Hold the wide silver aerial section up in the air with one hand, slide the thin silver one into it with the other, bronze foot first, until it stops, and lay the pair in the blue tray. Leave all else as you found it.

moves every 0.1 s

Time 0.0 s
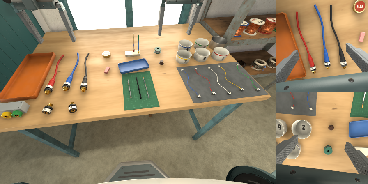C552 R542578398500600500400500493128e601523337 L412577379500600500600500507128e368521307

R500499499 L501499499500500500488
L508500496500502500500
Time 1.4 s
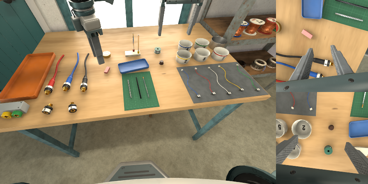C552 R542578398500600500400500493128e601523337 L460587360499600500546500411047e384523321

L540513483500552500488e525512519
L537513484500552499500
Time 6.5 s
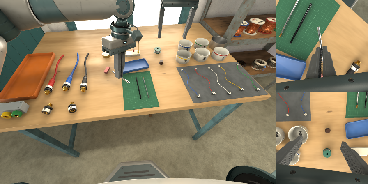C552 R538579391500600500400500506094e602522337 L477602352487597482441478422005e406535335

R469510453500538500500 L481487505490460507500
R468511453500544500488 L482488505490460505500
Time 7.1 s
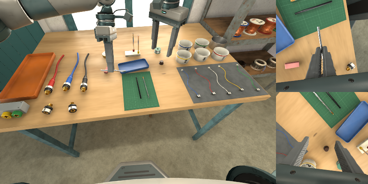C552 R525585373500600500427500568071e601518335 L470598355499592461497461408005e400536333

R480511470500551501500 L487492507488460499500e475507490
R482511472500551500488 L487492508489460497500e470506487
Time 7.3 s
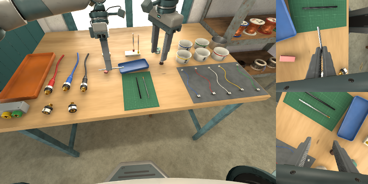C552 R521587367500600500455500589047e600516335 L467596356511588455522453414005e396536332

R483511475500550500500 L487492508489460496500
R485512477500550500489 L488492509490460494500
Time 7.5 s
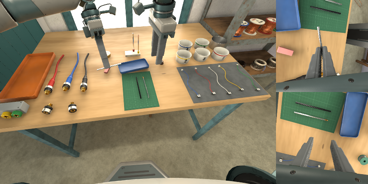C552 R519589363501600500481500598036e599514335 L465595358524585453539448424005e391537329

R486513478500550501500 L489493510490460493500
R487513479500551501488e489490500 L489493511491460492500
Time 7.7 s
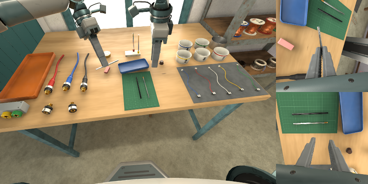C552 R517591361501600500501500600036e597513335 L464594359534583455549444434005e385539326

R487513480500551501500e488489500 L490493512492460491500
R488514481500551501500e486489500 L490494512493460490500
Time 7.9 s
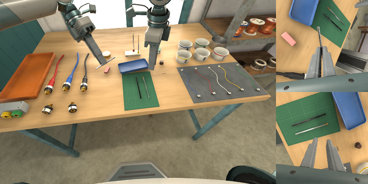C552 R514594357500600500536500593024e595511335 L462593362550578462562437453005e378541321

R489515482500551500500e486491501 L490495513494460489500
R490516483500551500500e485492501 L490495514495460489500
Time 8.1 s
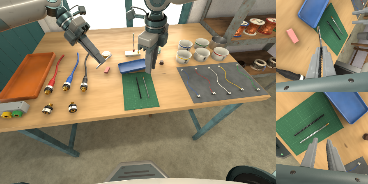C552 R513596355500600500555500584024e593509334 L461593363559575469566433465005e370543316

R491519485500551500500e484493502 L492496513496463489500
R492521486500550501500e484492501 L494497511498468490500
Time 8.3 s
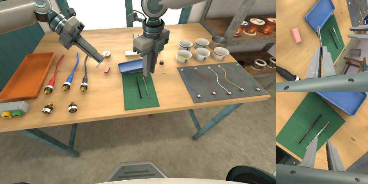C552 R511600352501600500580499560024e591507335 L459592366570569484567428485005e363545309

R493522488500546501500e485496503 L496498508499475492500
R495523490500540501500e486499504 L498499505499482494500
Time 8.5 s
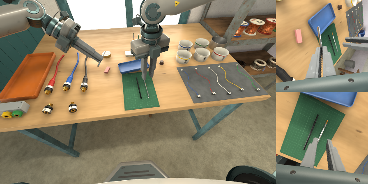C552 R510603350500600500593500538024e589506335 L458592368575566494566425494005e358546304

R497523493500528500500 L500499502500489497500
R499520496500517500500
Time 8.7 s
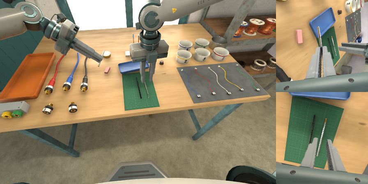C552 R509607349500600500597500522024e587506335 L458592368576564498564424499005e356547302

R500514497500508500500
L501498499500499500500
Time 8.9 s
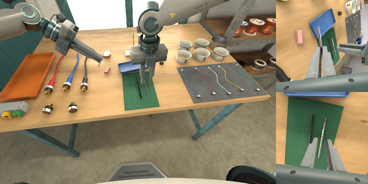C552 R509609349500600500598500519024e586507336 L458592368576564499564424499005e356547301

hold
hold
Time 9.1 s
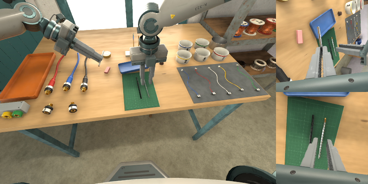C552 R509610349500600500598500518024e585507336 L458592368577564499564423499005e355547301

L501499499
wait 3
R502498499 L502500500
hold
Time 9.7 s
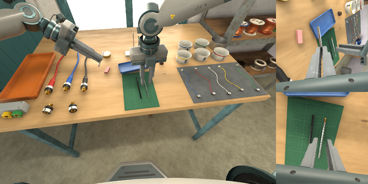C552 R509610349500600500598500518024e585507336 L458592368577564499564423499005e355547301

hold
L502499499
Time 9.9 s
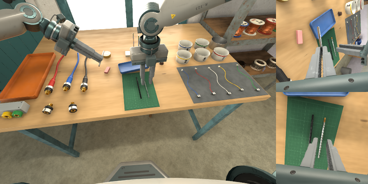C552 R509610349500600500598500518024e586507336 L458593368577564499564423499005e356547301

hold
hold
R500507499
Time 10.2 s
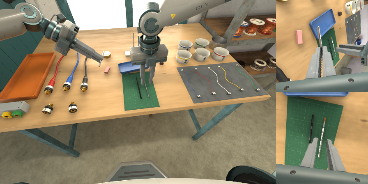C552 R509610349500600500598500518024e586507336 L459593368577564499564423499005e356547301

R499515498500501501500
R500520498
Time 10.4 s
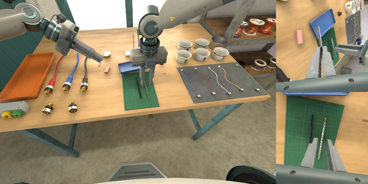C552 R509612349500600500598500517024e585508337 L459592368577564499564423499005e356547301

R500518499
R501513499
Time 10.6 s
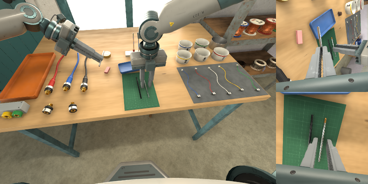C552 R509615349500600500599500517024e585510338 L459593368577564499564423499005e356547301

R500507499
hold
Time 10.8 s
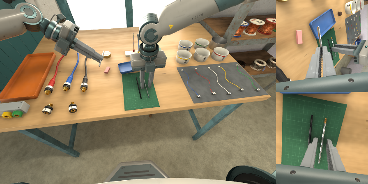C552 R509617349500600500599500517024e585511338 L459592368577564499564423499005e356547301

R501501499
hold
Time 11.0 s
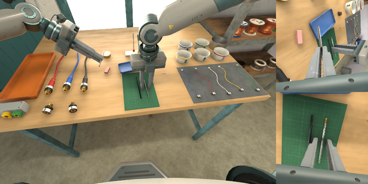C552 R509617349500600500599500517024e585511338 L459592368577564499564423499005e356547301

R501500499500500500476
hold
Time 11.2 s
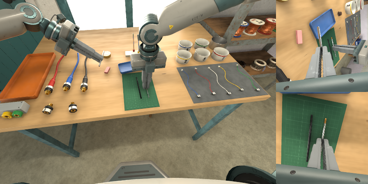C552 R509617349500600500599500517003e585511338 L459592368577564499564423499005e356547301

hold
hold
hold
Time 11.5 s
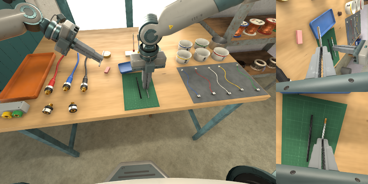C552 R509617349500600500599500517004e584511338 L459593368577564499564423499005e356547301

hold
R501492499 L513499500
R501484497500500502500 L527499501e513495515
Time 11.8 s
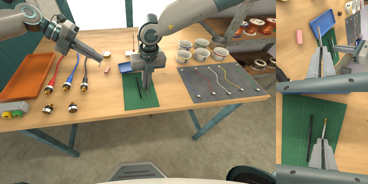C552 R509617349500600500599500517004e585511338 L459593368577564499564423499005e356547301

R501472495499502507500 L545499501
R502465491498503512500e537493484 L558498502
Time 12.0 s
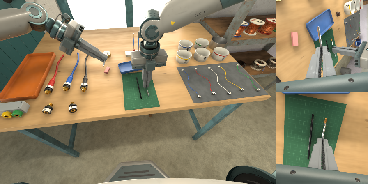C552 R509613348498600500599502517004e587509337 L465592369577564499564423499005e359545304

R502461486497505520500e556499478 L567499502
R502461481497507527500 L572498503
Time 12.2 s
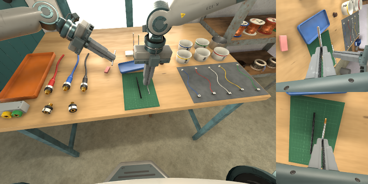C552 R509608347492600499599508515004e595508334 L472592369576564499564424499005e364544310

R501463479496508533500 L573499503
R502467479497509536500 L572499503e547491537
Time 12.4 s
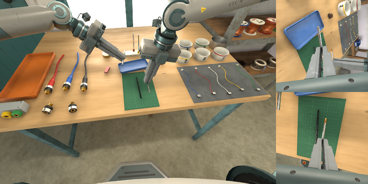C552 R509601343472596498596528510004e607510329 L487592370576565499565424499005e370542316

R502472484497509534500 L567499503e546490533
R502477490498508531500 L559499502e543489528
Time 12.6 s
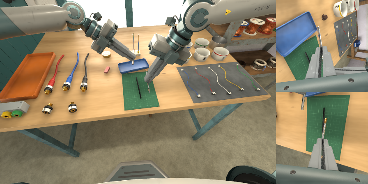C552 R509596340454589498589546504004e620516323 L497592371576565499565424499005e377541322

R501484497499506523500 L546499501e534494521
R500490502500504516500 L532499501
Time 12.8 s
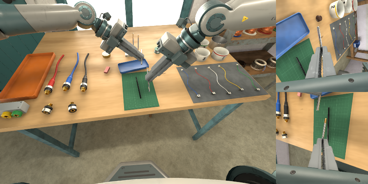C552 R509593340441581500581559501004e629522318 L506592371576565499565424500005e383539326

R500495503 L518499500
L508498500
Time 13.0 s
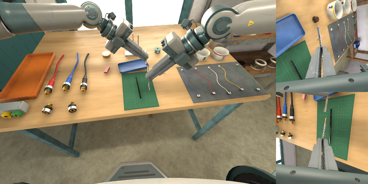C552 R509592340436577500577564499004e632525316 L510592372576565499565424499005e387538327

hold
R499499500
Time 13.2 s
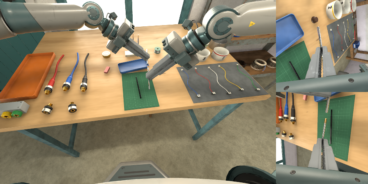C552 R510592341436576501576564499004e633526316 L511592372576564499564424499005e387538328

hold
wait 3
R498499498 L498499498
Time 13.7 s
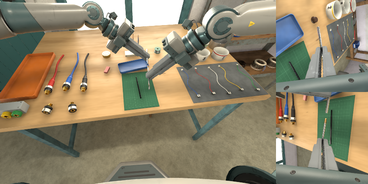C552 R510592341436576501576564499004e633526316 L511592372577564499564423499005e387538328

R497499498
hold
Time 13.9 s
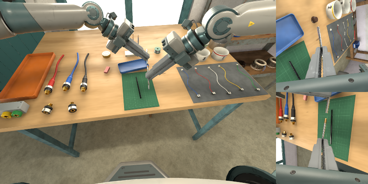C552 R509592341436576501576564499004e633526316 L511592371577564499564423499005e387538327

hold
L499499499
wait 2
R499499502499501500500
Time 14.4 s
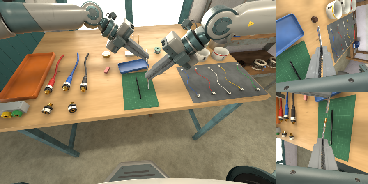C552 R509592341436576501576564499004e632525316 L510592371576564499564423499005e387538327

R499499505
R499499506
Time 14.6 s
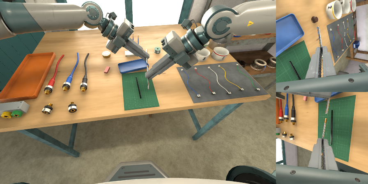C552 R509592342436576501576564498004e632526317 L510592371577564499564423499005e387538327

R499499505
R499499503
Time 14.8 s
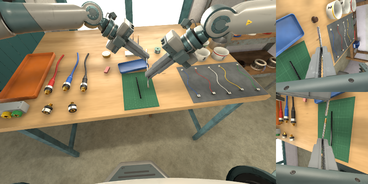C552 R509592342436576500576564498004e632526317 L510592371576564499564423499005e387538327

hold
hold
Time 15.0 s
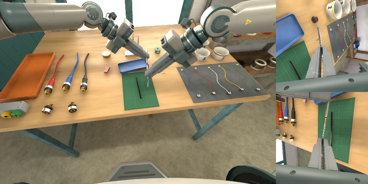C552 R509592343436576500576564498004e632526317 L510592371577564499564423499005e387538327

hold
R499499500
R499499501
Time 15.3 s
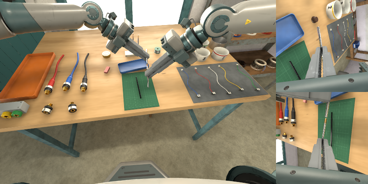C552 R509592343436576500576564498004e632526317 L510592371576564499564423499005e387538327

R499499502
R499499502
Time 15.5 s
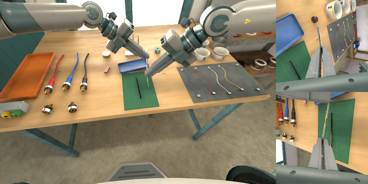C552 R509592344436576500576564498004e632526317 L510592371576564499564423499005e387538327

R500499502
R500499501
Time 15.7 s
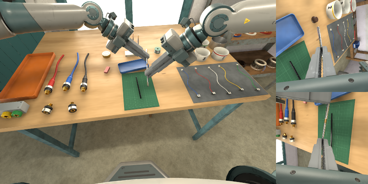C552 R509592344436576500576564498004e632526318 L510592372576564499564424499005e387538327

R500499502
R500499502
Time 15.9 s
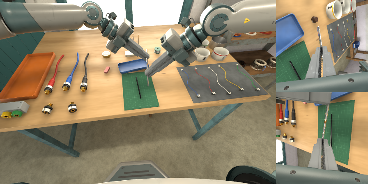C552 R509592345436576501576564498004e632526318 L510592371576564499564424499005e387538327

R499499502
hold
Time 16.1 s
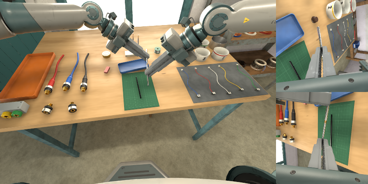C552 R509592345436576500576564498004e632526318 L510592371576564499564424499005e387538327

hold
hold
R500499508
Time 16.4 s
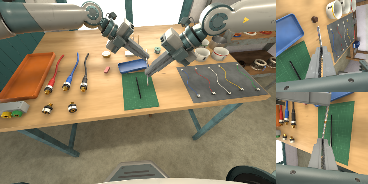C552 R509592345436576501576564498004e631526318 L510592371576564499564424499005e387538327

R500500516
R500500523
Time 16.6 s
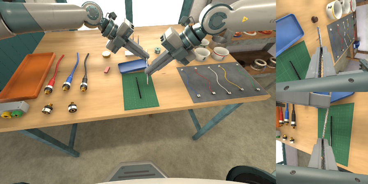C552 R509592347436576500576564498004e631527319 L510592372577564499564423499005e387538327

R500500525
R500499522
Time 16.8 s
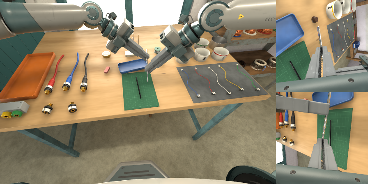C552 R509592351436576500576564498004e630528320 L510592371576564499564424499005e387538327

R500499518
hold
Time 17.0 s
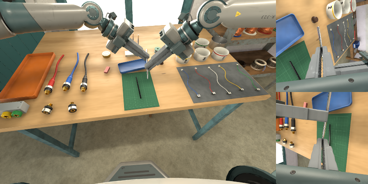C552 R509592355436576500576564498004e629529321 L510592371576564499564424499005e387538327

R500499505500501500500
hold
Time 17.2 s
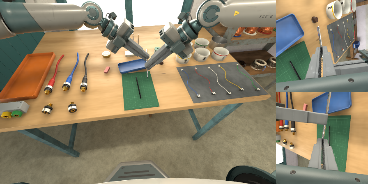C552 R509592356436576500576564498004e629529321 L510592372576564499564424499005e387538327

R500499500
hold
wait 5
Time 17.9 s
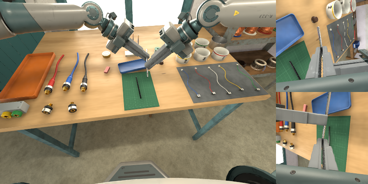C552 R509592356435576501576564497004e629529321 L510592371577564499564423499005e387538327

R500499499500500500511
hold
